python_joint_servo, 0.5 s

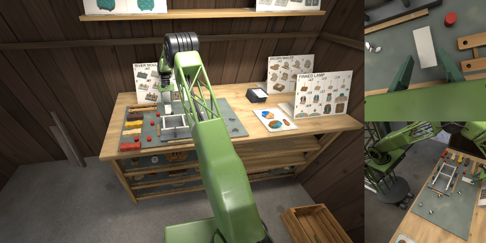R joints -9 55 71 4 84 7, 920 147 902, -50 0 -87, 0 100 0, 58. Torso joints 606. Base. Camera 22 182 1534, 73 -11 -67, -15 -99 0
arm.servo_j([-0.149, 0.960, 1.237, 0.075, 1.463, 0.120])
arm.gripper.move(0.058)
torso.move(0.606)
base.move(0.000, 0.000, 0.000)

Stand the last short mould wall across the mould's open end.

arm.servo_j([-0.149, 0.989, 1.248, 0.075, 1.422, 0.117])
